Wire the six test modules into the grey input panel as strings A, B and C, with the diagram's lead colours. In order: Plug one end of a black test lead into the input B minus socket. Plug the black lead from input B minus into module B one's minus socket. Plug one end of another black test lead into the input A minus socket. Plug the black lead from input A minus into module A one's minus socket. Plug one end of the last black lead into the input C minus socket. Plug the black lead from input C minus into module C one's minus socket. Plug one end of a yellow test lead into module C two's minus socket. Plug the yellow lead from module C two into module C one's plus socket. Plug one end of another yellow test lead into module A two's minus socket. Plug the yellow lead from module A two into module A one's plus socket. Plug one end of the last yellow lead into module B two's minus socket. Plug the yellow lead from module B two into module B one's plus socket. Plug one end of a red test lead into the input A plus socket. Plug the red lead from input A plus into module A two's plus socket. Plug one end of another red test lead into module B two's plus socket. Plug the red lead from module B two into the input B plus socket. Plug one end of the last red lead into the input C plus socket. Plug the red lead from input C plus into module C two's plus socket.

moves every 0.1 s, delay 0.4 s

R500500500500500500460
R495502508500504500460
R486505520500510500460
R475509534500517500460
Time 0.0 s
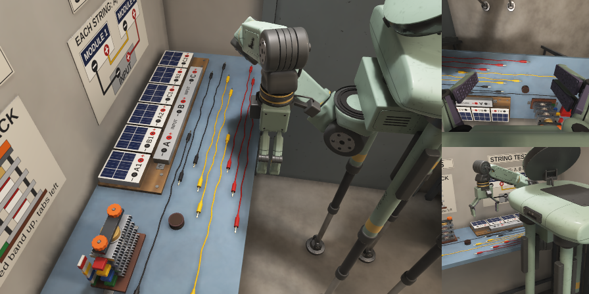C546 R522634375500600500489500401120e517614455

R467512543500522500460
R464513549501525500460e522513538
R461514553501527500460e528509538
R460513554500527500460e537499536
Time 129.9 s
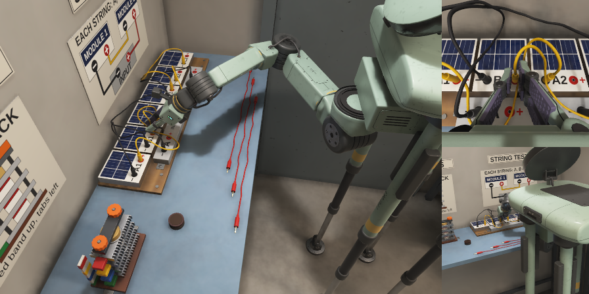C546 R440682444431572511517500599011e547649499

R500500500
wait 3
R500500500500500500510
R500500500500500500509
hold
hold
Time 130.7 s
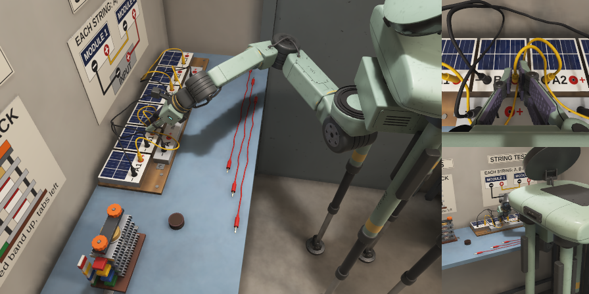C546 R440682444432572512517500599011e547649499

R504495500
R513482499
R520466497500502499500
R522451496500504497500
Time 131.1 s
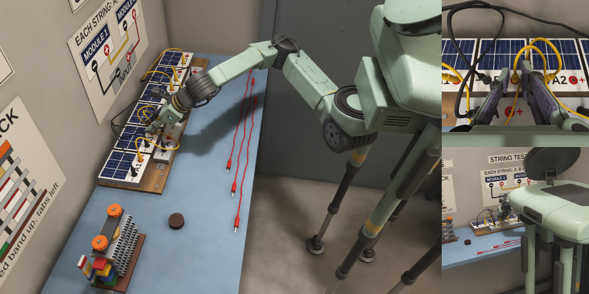C546 R440682444432572512517500599020e547649499

R525446494498509494500
R533451489496517490500
R541465483495525486500
R546481478494530485500
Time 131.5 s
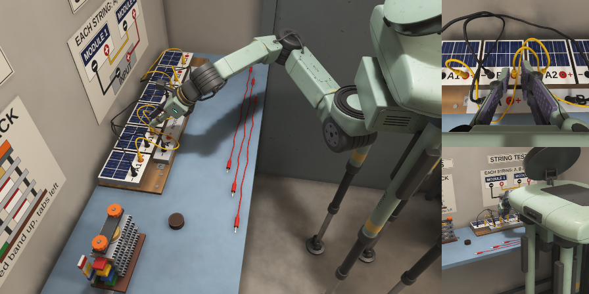C546 R446673444432573513519500598020e549645500

R547493477492531486500
R548500477490532486500
R547505478489532487500
R547509476487533489500
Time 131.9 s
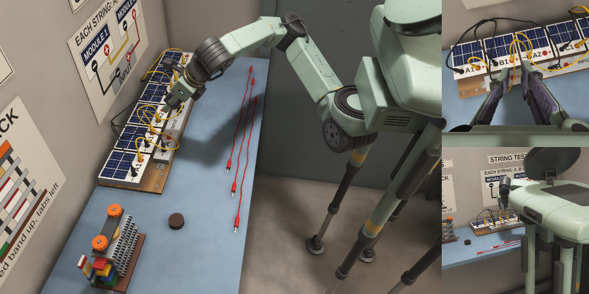C546 R460656439449582524543501590020e548628494

R544513477487532491500
R541519479486532492500
R536526482486532494500
R531534484485533496500
